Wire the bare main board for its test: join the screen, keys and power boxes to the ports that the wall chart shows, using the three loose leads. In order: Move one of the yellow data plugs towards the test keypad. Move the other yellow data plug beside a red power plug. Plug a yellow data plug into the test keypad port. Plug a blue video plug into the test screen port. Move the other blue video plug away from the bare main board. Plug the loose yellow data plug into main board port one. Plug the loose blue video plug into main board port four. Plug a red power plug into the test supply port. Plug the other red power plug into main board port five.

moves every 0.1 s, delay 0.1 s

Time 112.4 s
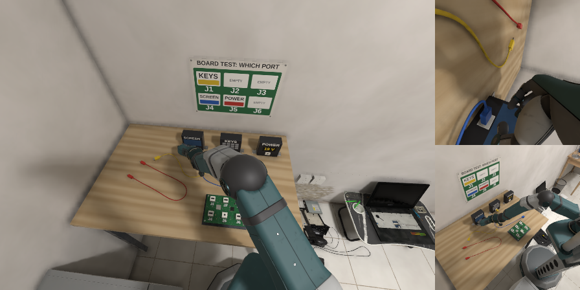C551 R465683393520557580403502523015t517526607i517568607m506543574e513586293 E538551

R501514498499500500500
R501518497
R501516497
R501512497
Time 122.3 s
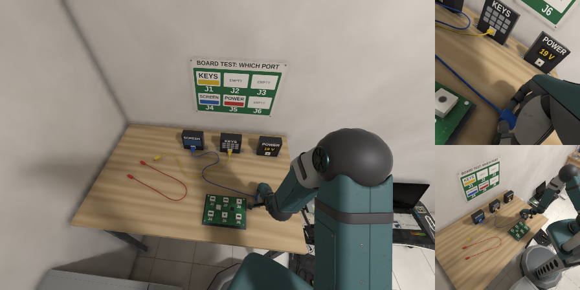C551 R545698329483599504522500598010t517528607i518562608m506543574e551560287 E538551

Rt500504498i501495497m500500499
Rt500509495i501491494m501500497
Rt501512495i502488494
Rm500500497
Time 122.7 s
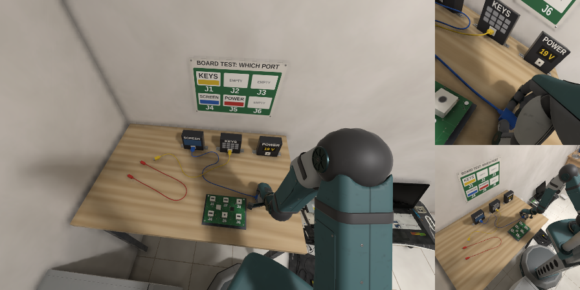C551 R545698329483599504522500598008t518529606i518561608m506544572e551560287 E538551

R500501500t501513494i503486493m500500497
R500502500m500500497
Rt501512494m500500497
hold
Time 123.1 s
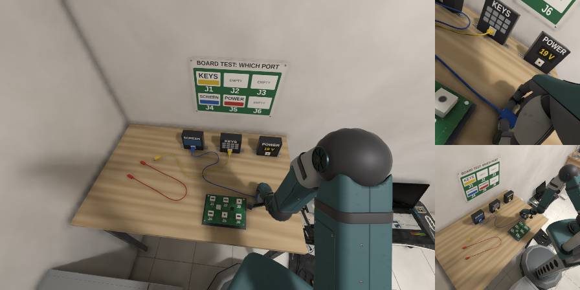C551 R545698329483599504522500598008t518530607i519562608m506544569e551560287 E538551

Rm500500497
hold
R500500500m500500497
R499489500500501501500
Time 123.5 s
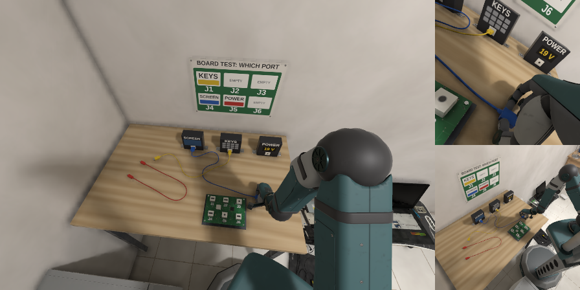C551 R545698329483599504522500598007t518530607i520562609m506544565e551560287 E538551

R496476499499503503500
R486463495496509509500m500501499
R476455491493516516500
R471453489491521519500
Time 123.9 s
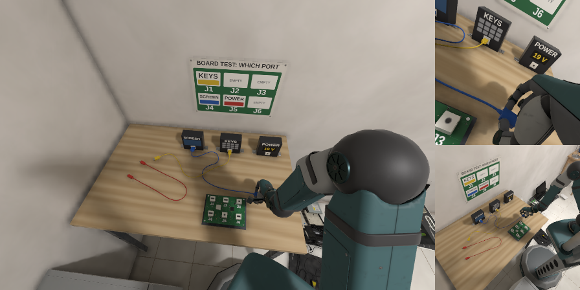C551 R541687328474597502531506595008t518531607i520562609m506544563e550552278 E538551

R468454487489523520500
R464457487487524519500
R460460487486524518500
R455465487484523515500
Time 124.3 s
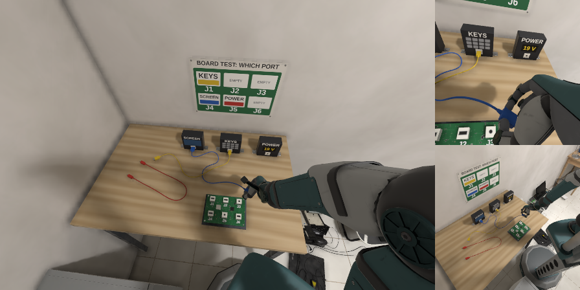C551 R528669323451587501553529580008t518531607i520562609m506545563e547539256 E538551

R450468487482523513500
R447472486481523510500
R444476484481523507500
R441483485481523503500
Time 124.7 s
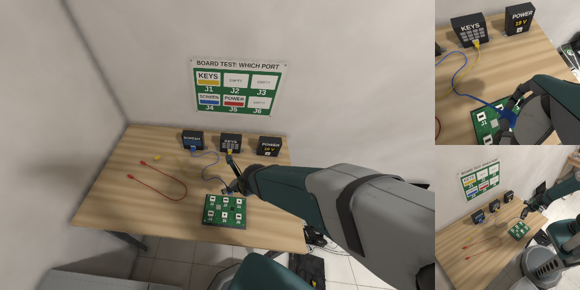C551 R508655318436577501568556548008t518531607i520562609m506545563e544535244 E538551

R438490487480523498500
R436499490481522494500
R436507492483520490500
R438515493486519487500
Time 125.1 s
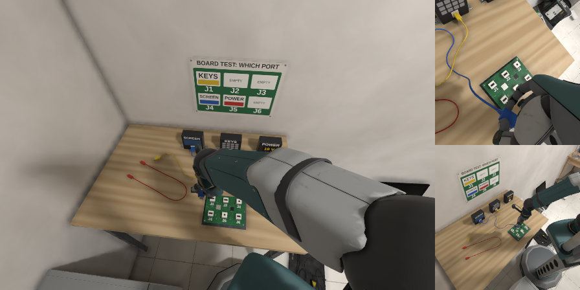C551 R480651313439579502579561500008t518531607i520562609m506545563e534538249 E538551

R441522495488517486500
R447530498491515485500
R453537501493513486500t503511494i501485491
R458543504495510487500
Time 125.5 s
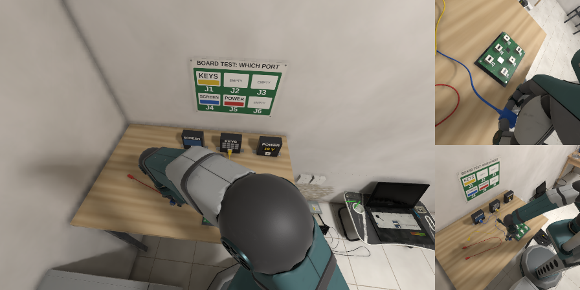C551 R457662311458591501586541470008t518531607i520562609m506545563e512553262 E538551

R462546506496508488500
R465548506497507489500
R467548506498507490500
R474543506499504493500
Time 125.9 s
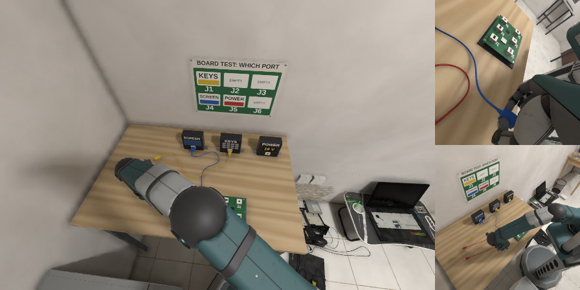C551 R441681313476597499588522458008t519530607i519562609m506545563e491580272 E538551

R483537506499502496500
R492528505
R497520503
R499510501
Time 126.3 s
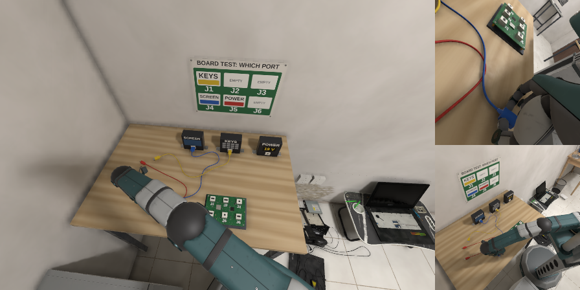C551 R435696315482598498588516454008t519530607i519562609m506545563e484606275 E538551

hold
hold
Rt501509496i501489494
Rt500503499i500496499
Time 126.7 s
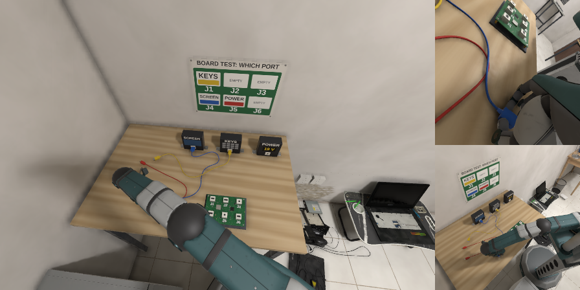C551 R434697315481598499588516455008t519530607i519562609m506545563e483608275 E538551

Rt500499500i500501500
Rt500497500i500503500
R501498500t499495500i500505500
R501494500500499501500t498490500i499511499m500499505
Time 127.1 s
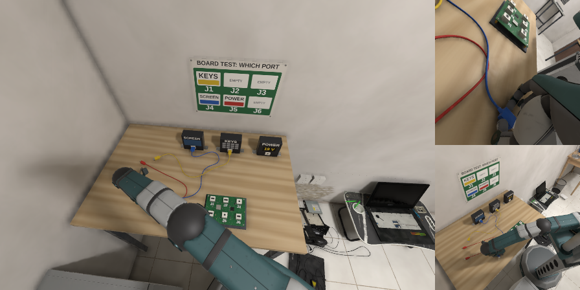C551 R434697315481598499588516455010t519529607i519563609m506545563e483608275 E538551

R500484501501498503500t498493500i498509499m500498507
R499475505501496506500t499497499i499505499m500498507
R499470519502487514500i499500499m500500506
R498471535503477522500i499500500m500501504
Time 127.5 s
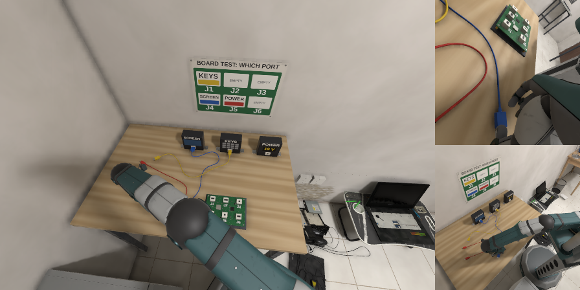C551 R434691316477597499588521458022t517521607i517573608m506543569e485600275 E538551

R499474544506471524500t499500500m500501503
R499479546509468523500
R500482546512467520500
R501485546515468517500
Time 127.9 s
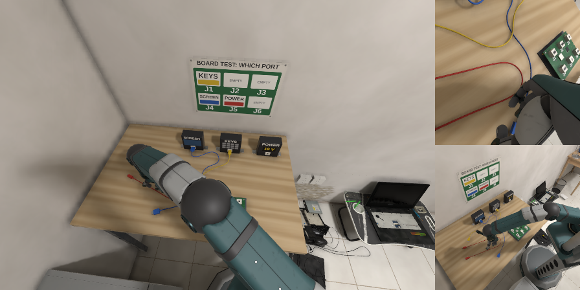C551 R432680333448585491585552497022t517521606i516573608m506543574e494585278 E538551

R501491546518468515500
R500497545521467512500
R499504544523468509500
R500511544524469506500
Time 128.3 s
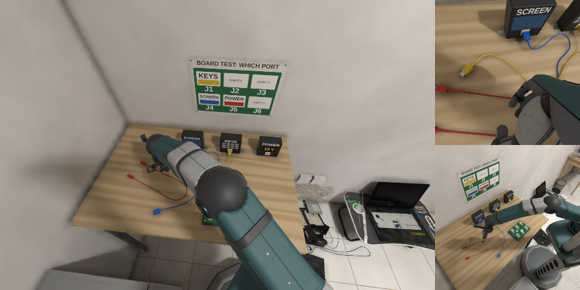C551 R432675354438576482557561555022t516521606i516573608m506543574e501581283 E538551

R500515544526470503500
R500517543528471501500
R501517543530473499500
R501517541530476497500
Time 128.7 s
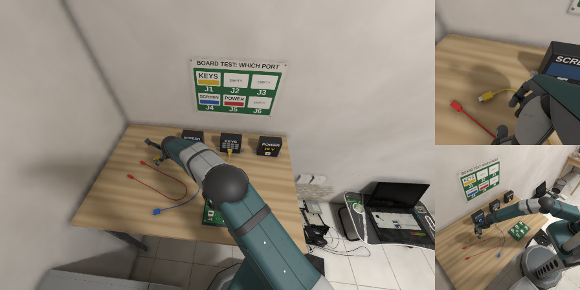C551 R432682372444581485522532592022t516521606i516573608m506543574e504588289 E538551

R502514534525481496500
R502510524519487496500
R502505513511493498500
R501502505
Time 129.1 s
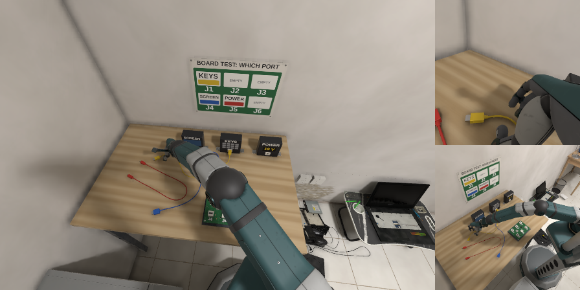C551 R433687386452588499498500600022t516521606i516573608m506543574e505599293 E538551

hold
hold
R495503500i500499500
R488506499500500501500
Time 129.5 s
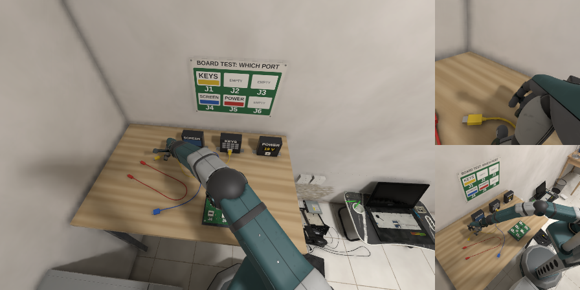C551 R433687386451587500498499600022t516521606i516573608m506543574e505600294 E538551

R480510499499500502500
R476513499499500502500
R478513498500499502500
R483512498500499502500
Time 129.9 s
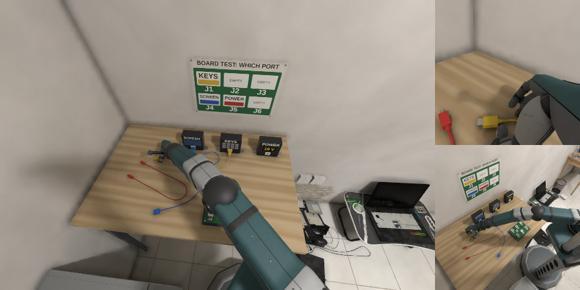C551 R424692386449586498497500600022t516521606i517572608m506543574e502609293 E538551

R490510499
R495510500
R497509500
R498508499
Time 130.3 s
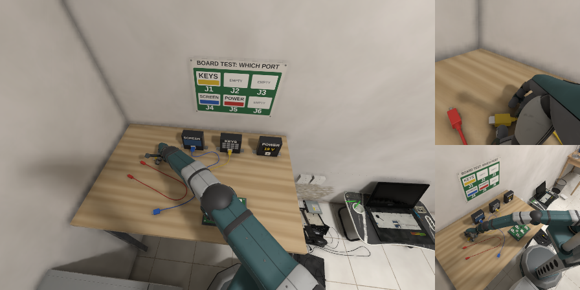C551 R420696386448586498496500600022t516521606i517572608m506543574e500619293 E538551

hold
R500501500
hold
Rt501505500i501495500
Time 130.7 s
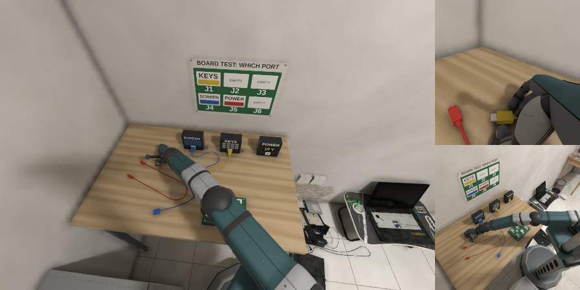C551 R420698386448585498496500600022t516521606i517572608m506543574e500621293 E538551

hold
Ri501495500
Rt500502500i500495500
Rt500502500i500495500
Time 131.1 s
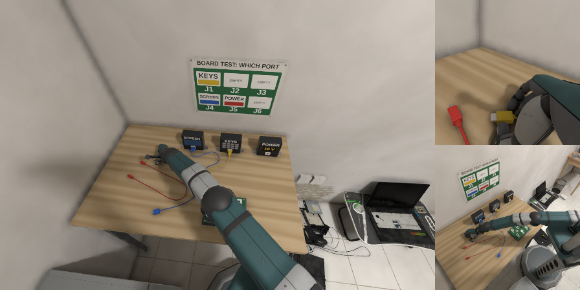C551 R420698386448585498496500600015t517526606i518567608m506543574e500622293 E538551

Rt500502500i500495500
Rt501503500i501495500
Rt501504500i501495500
Rt500504500i500495500
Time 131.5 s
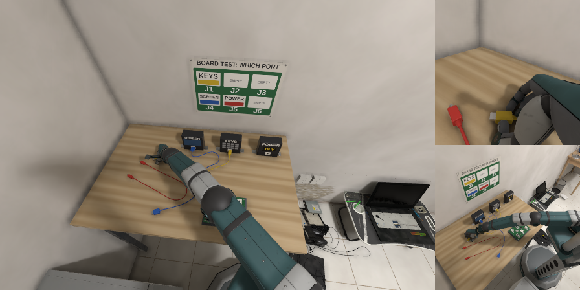C551 R420698386448585498496500600009t518529607i518561608m506543574e500622293 E538551

Rt500501499i500498499
Rt500506497i501494496m500500498
Rt501511494i502490493m500500497
Rt501512494i502489493m500500497
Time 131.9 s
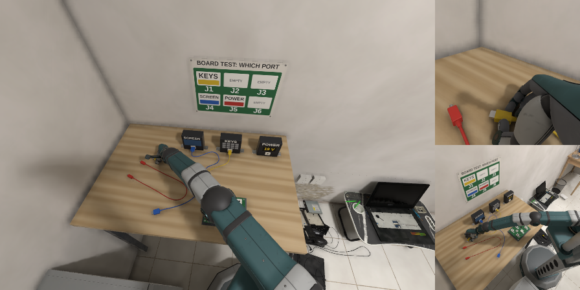C551 R420698386448585498496500600006t518530607i518559608m507543573e500622292 E538551

R500502500t501513493i503487493m500500497
Rm500500497
Rt500512494m500500497
Rm500500497
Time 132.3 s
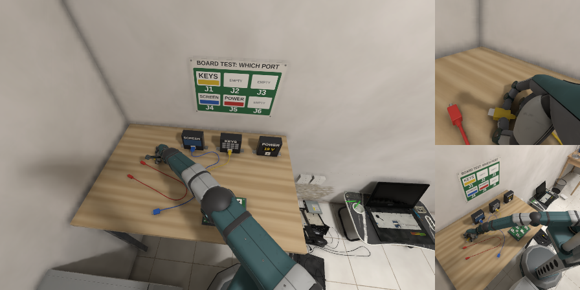C551 R420699386448585498496500600005t519531607i526558608m507544569e500622293 E538551

hold
Rt501513493m500500497
R500500500
R500497500e501497500
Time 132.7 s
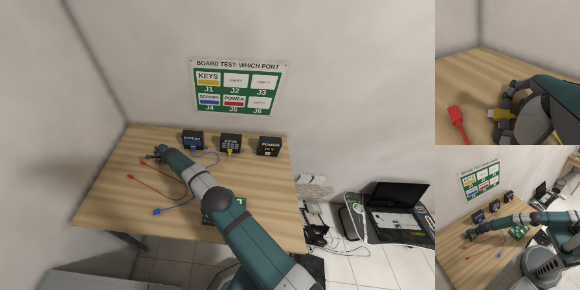C551 R419698386448585498496500600004t518532608i527558608m507544565e500622293 E538551

R500491500t502513492i494487492m500501498e501490499
R500484500e500484499
R501479499e500479500
R500475500e500475500
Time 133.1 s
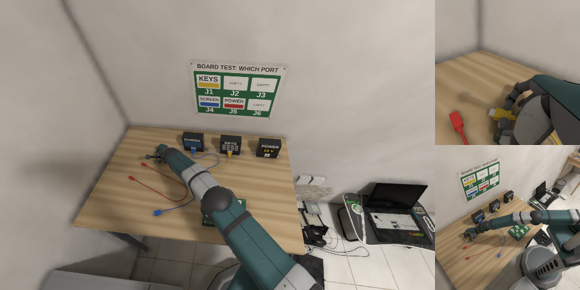C551 R420698386448585498496500600005t518532607i522559608m507545563e500623293 E538551

R500476500e500477500
R501479499e500479500
R500478499e500478500
R500476500e500477500
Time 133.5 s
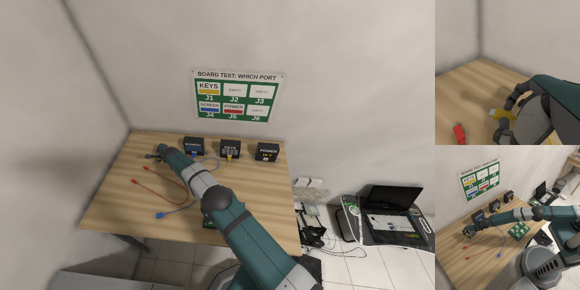C551 R420697386448585498496500600005t519532607i521559608m507545563e500622292 E538551

R500476500e500477500
R501479500t503512493e500479500
R500480500e500481499
R500478500e500479500
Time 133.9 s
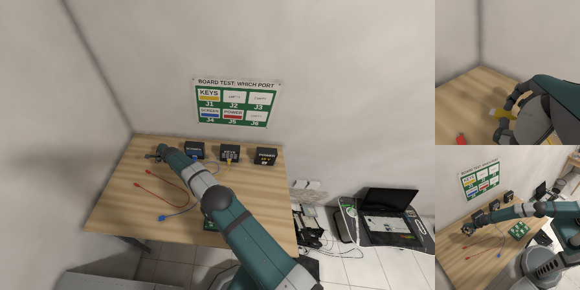C551 R420697386448585498496500600005t519532607i521559608m507545563e500620293 E538551

R500478499e500478500
R501478499e500478500
R501477500e500478500
R500476500e500477500
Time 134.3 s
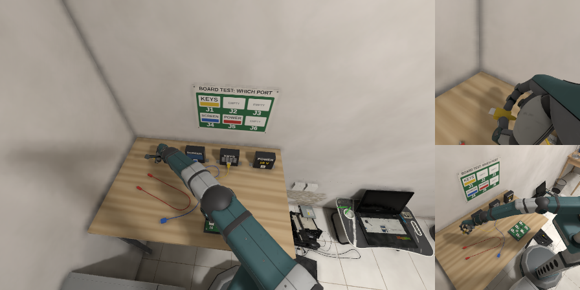C551 R420697386448585498496500600005t520532607i521559608m507545563e500621293 E538551

R500477500e500478500
R500479499e500479500
R500478500e500478500
R500481500e500482500
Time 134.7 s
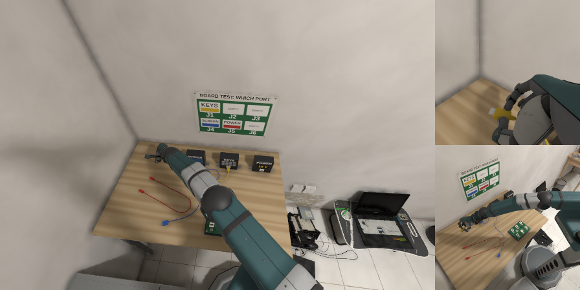C551 R420697386448585498496500600005t520532607i521559608m507545563e500622293 E538551

R501485500e500485500
R500485500e501486499
R500486500e500488499
R500491499e500492500
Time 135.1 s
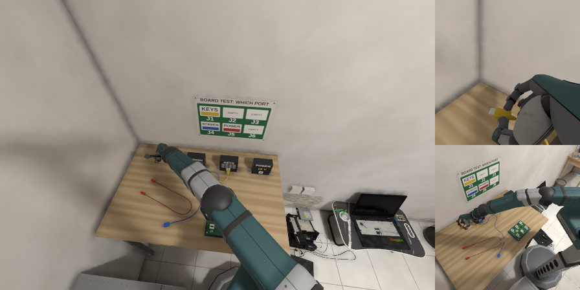C551 R420697386448585498496500600005t520532607i521559608m507545563e500621292 E538551

hold
hold
hold
hold
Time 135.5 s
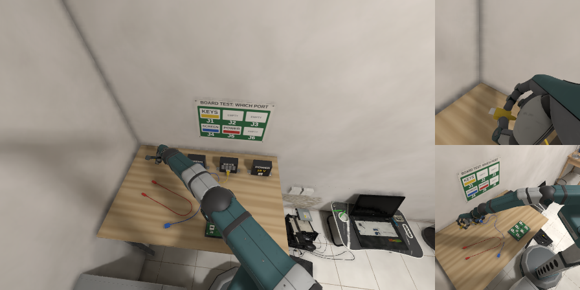C551 R420699386448585498496500600005t520532607i521559608m507545563e500623292 E538551

hold
hold
R510503494504496497500
R521506487509491493500
R534509479514487489500
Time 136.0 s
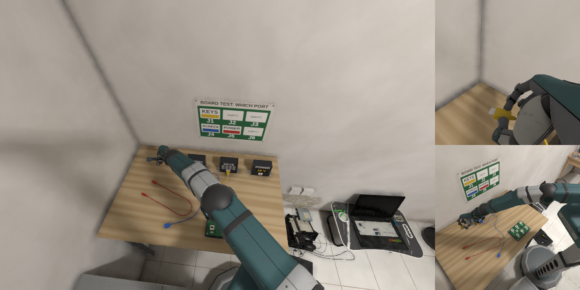C551 R423700384451587500492496600005t520532607i521559608m507545563e500619292 E538551

R542513473518484486500
R545515469520483484500
R544515467520483483500
R543515467520483482500
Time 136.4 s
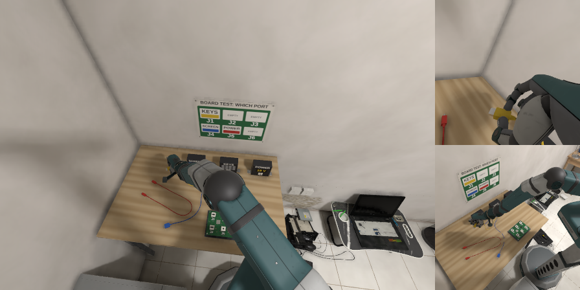C551 R441706373468594515466474590005t520532607i521559608m507545563e503600293 E538551

R542516467520484482500
R541516467520485482500
R540516466520485481500
R539516465520486481500
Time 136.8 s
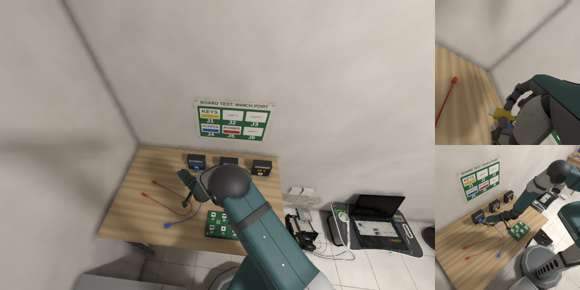C551 R457711361485592535441463572005t520532607i521559608m507545563e506593292 E538551

R539517465521486481500
R539517465521487480500
R538517464521488480500
R537517464521488480500
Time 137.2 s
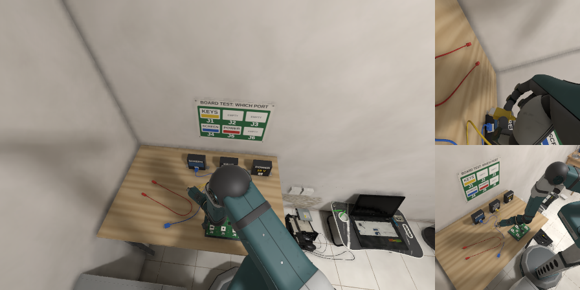C551 R476718345502577564416467543005t520532607i521559608m507545563e506596293 E538551

R536517464521489480500
R531516468518491482500
R525515474515493485500
R517514484510496491500
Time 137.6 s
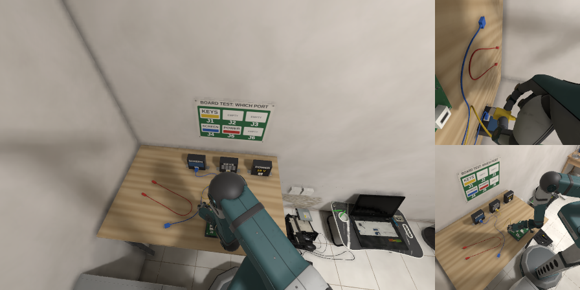C551 R490723331509555583404483522005t520532607i521559608m507545563e506607296 E538551

R509513492505498495500
R504509497
hold
hold
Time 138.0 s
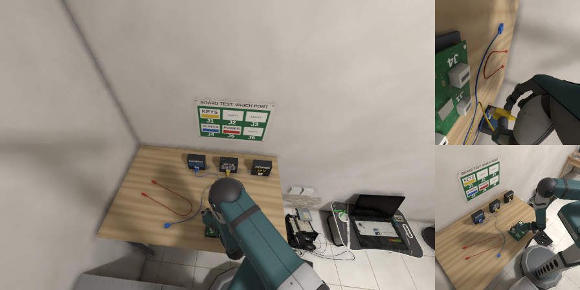C551 R493728327510548587402488518005t520532607i521559608m507545563e506616296 E538551

hold
R501507500498498494500
R501514500497497488500
R501514500497497490500
R501511500
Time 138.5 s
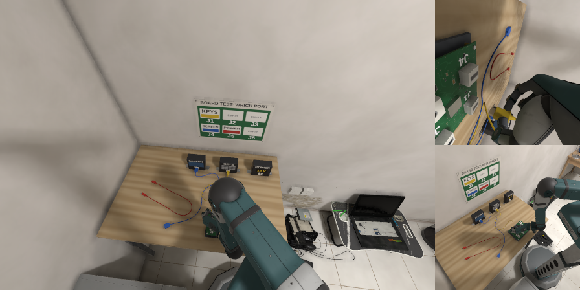C551 R494731328512549586401497516005t520532607i521559608m507545563e506616296 E538551

R501507499
hold
hold
hold
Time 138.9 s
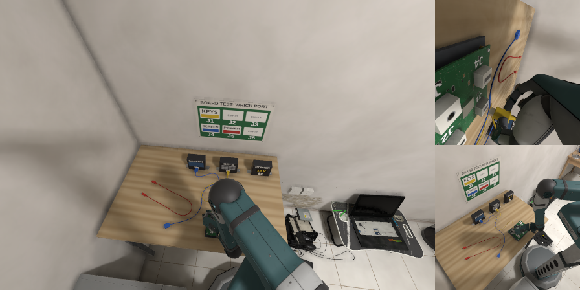C551 R494734327513550586401501515005t520532607i521559608m507545563e506618296 E538551

R500501500500500499500
R500503500
R499504500
R500504500
R500503500
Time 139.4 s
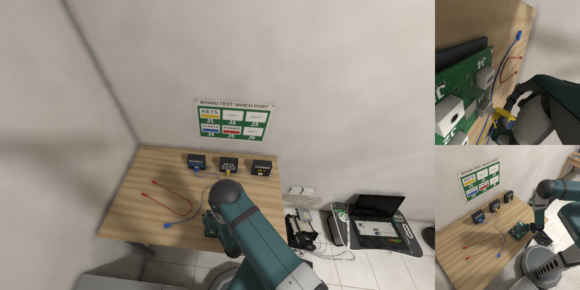C551 R494735327513550586401502514005t520532607i521559608m507545563e505618296 E538551

R500502500500500500500
R499502500
hold
R499501500
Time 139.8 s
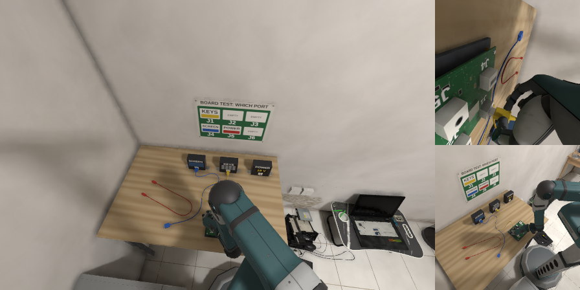C551 R494736328513550586401502514005t520532607i521559608m507545563e505619296 E538551

R499501500
R499502500
R500502500
R501502500
R501503500
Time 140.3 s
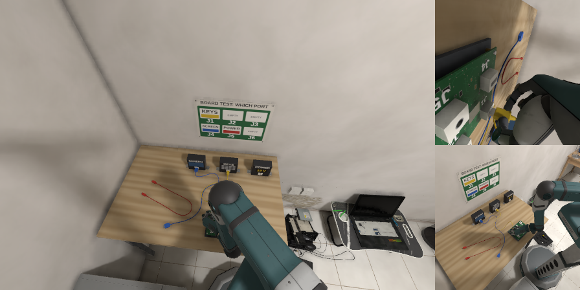C551 R493737328513550586401502514005t520532607i521559608m507545563e505620296 E538551

R501504500
R501504500
R501504500
R501504500
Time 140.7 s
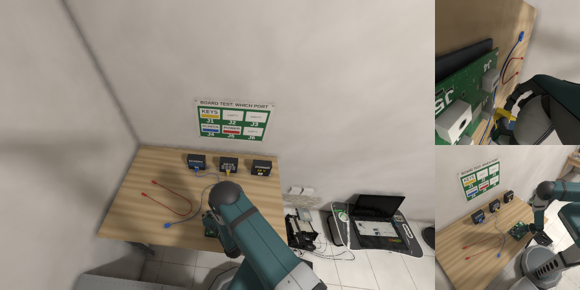C551 R494737328513550586401502514005t520532607i521559608m507545563e505621297 E538551

R501504500
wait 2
Rt504518489i501481488
Rt504522486i502478485
hold
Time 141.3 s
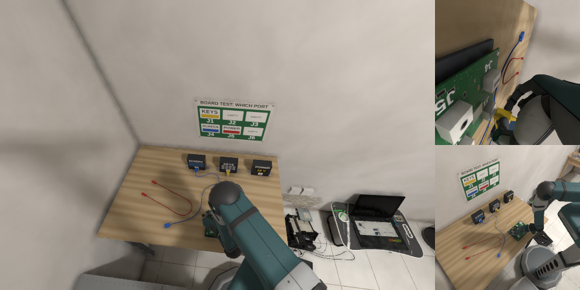C551 R494738328513550586401502514005t519532607i520559608m507545563e505621297 E538551

R500503501t505523485
R500504501
R500504501
R500505501500500500500
